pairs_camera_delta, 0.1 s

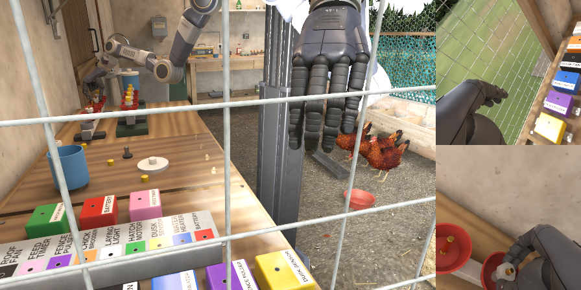R -552 -212 1278, 2 93 37, -99 8 -14, 20, tips 13 29 124, 18 64 125, 3 64 125, -11 43 56, -22 42 51. L 112 -27 356, 2 93 38, 37 -36 86, 96, tips 15 12 123, 21 -106 124, 4 -106 125, -13 -107 122, -28 -104 102. Base. Camera 1221, -2 -93 -38

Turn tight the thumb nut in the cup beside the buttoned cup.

R: position x=-1 y=-2 z=+3 rotation rx=+0.2 ry=+0.6 rz=+0.5 grip=-15 thumb thumb_x=+9 thumb_y=+48 thumb_z=-27 index index_x=+2 index_y=-26 index_z=-10 middle middle_x=+2 middle_y=-25 middle_z=-13 ring ring_x=+0 ring_y=+0 ring_z=+0 little little_x=+0 little_y=+0 little_z=+0 | L: position x=+0 y=-1 z=+0 rotation rx=-0.1 ry=+0.0 rz=+0.0 | base forward=+0 left=+0 turn_left=+0.0
